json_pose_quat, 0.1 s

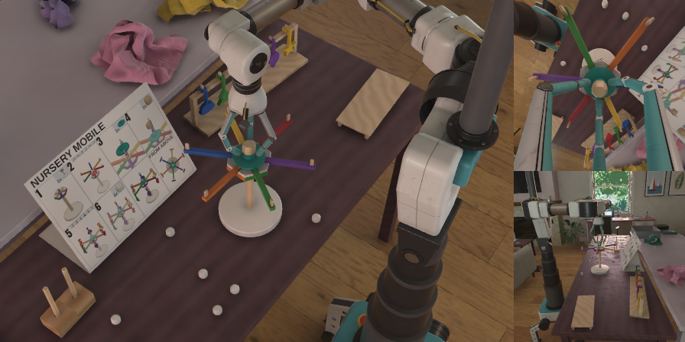R 444 -17 261, 0 0 -100, 100 -7 0, 40, tips 0 -26 199, 23 13 199, -23 13 199. Base. Camera -123 904 1574, 31 -52 -79, -86 -50 -1
{"arm": {"position": [0.444, -0.017, 0.261], "rotation": [0.001, -0.731, -0.683, 0.001], "gripper": 0.040, "thumb": [0.000, -0.026, 0.199], "index": [0.023, 0.013, 0.199], "middle": [-0.023, 0.013, 0.199]}, "base": [0.000, 0.000, 0.000]}

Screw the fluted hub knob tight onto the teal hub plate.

{"arm": {"position": [0.443, -0.017, 0.261], "rotation": [0.001, -0.484, -0.875, 0.001], "gripper": 0.036, "thumb": [0.000, -0.023, 0.199], "index": [0.020, 0.012, 0.199], "middle": [-0.020, 0.011, 0.199]}}
